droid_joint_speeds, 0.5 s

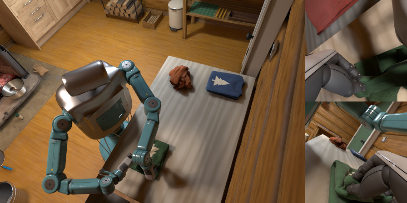R joints 57 52 -59 104 126 -54 -62, 427 -95 63, -17 51 -84, 7 86 51, 0, tips 15 36 125, 22 49 125, 6 47 124. L joints 95 -11 -86 53 67 -87 14, 556 -52 63, -17 52 -84, -65 58 49, 0, tips 16 -37 125, 21 -50 125, 7 -50 125. Torso joints 221. Base. Camera 861 -192 1223, -45 33 -83, 72 69 -11

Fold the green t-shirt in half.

[0.11, 0.02, -0.07, 0.07, -0.18, 0.01, 0.18, 0.41, -0.010, -0.132, 0.037, 0.007, 0.117, 0.028, -0.002, 0.084, 0.014, -0.04, 0.15, 0.06, 0.23, -0.02, 0.10, 0.07, 0.37, -0.009, 0.132, 0.037, 0.006, -0.116, 0.025, -0.002, -0.088, 0.013, 0.000, 0.000, 0.000, 0.000]
